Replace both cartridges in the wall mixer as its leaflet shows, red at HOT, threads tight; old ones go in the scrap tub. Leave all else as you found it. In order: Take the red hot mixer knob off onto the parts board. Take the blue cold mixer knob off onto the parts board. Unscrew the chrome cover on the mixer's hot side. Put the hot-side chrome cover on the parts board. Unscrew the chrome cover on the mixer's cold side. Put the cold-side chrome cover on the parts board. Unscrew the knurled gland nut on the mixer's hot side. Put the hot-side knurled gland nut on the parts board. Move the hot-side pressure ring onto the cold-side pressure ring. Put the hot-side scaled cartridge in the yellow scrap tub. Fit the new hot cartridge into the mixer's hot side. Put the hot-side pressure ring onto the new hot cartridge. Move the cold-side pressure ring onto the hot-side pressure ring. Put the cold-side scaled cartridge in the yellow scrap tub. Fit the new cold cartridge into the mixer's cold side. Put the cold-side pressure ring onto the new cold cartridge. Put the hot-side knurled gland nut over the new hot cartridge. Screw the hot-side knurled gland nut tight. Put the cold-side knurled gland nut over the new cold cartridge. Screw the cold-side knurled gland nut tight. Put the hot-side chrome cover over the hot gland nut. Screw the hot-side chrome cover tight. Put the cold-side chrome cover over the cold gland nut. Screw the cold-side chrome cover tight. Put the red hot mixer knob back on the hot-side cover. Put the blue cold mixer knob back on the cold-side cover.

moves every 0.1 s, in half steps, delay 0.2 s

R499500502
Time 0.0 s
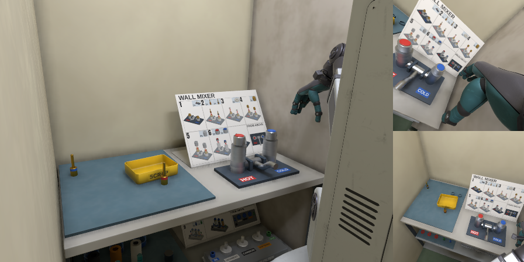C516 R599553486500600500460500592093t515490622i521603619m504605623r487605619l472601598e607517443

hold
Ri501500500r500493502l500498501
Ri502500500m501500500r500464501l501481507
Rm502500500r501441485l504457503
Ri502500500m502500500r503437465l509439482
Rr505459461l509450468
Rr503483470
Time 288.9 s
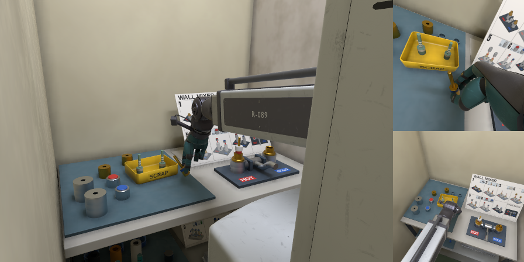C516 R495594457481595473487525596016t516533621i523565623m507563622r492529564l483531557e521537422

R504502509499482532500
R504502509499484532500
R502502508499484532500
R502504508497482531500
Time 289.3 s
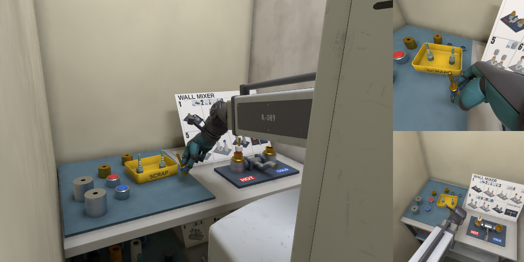C516 R495594459464588469470520593016t516533622i523565623m507563622r492529564l483531557e532541426

R502504508499482532500
R501504510498482534500
R501504510498482534500
R502504508498484529500m499496499
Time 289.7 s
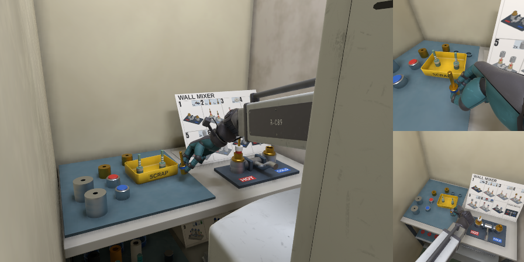C516 R495595460449578463454512588016t516533622i523565623m507563622r492529564l483531557e540548431

R503502507498488522500
R501500506499492513500
Rt501509497i500494499m500498500
hold
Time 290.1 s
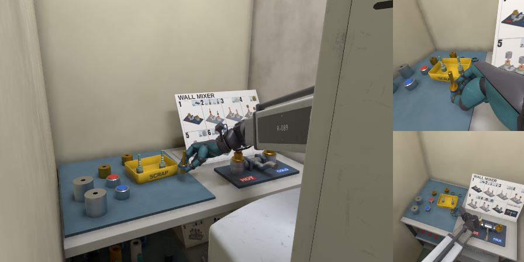C516 R495595461438565456443501582016t516533622i523565623m506563622r492529564l483531557e547557439

Rm500498499
Ri499493499m500497499
R499504502
R499508502502500497500
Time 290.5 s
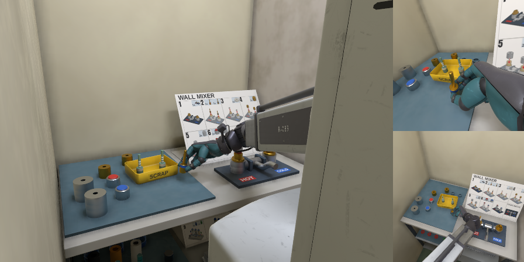C516 R495595461438564455442500581016t516533621i524566623m506563623r492529564l483531557e547557439

R502512501504500493500
R502518501505500491500
R501522503506500490500
R501522503506500487500
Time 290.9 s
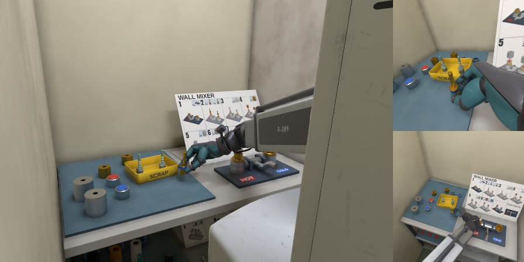C516 R495596461439566456442500581016t516533622i524565623m506563623r492529564l483531557e546557439

R502520501505500489500
R502518501t502512496i499493499m500497499
R500514500t502513495i499492498m500496498
R499508502t502514495
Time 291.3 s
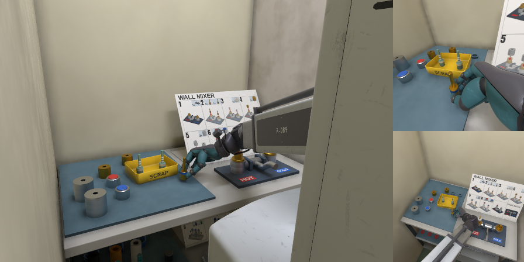C516 R495601461445573459442502581016t516533622i524565623m506563623r492529564l483531557e544559438

R499504502
Rt502513495i498491498
hold
hold
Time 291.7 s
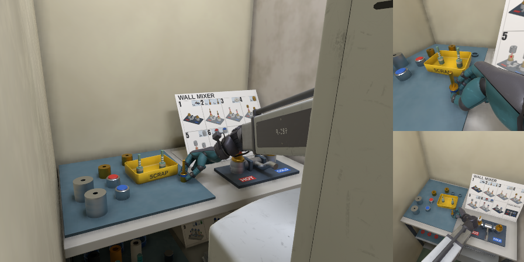C516 R495603461445573459442502581016t516533621i524565623m506563622r492529564l483531557e544560438

Rt501506498i500495499m500498499r500500499
R502500501t500499500i501500500m500499500r500501500l499500500
Rm500501500r499500500l499500500
R501498503t500499500i500501500m500501500r499500500l501500500
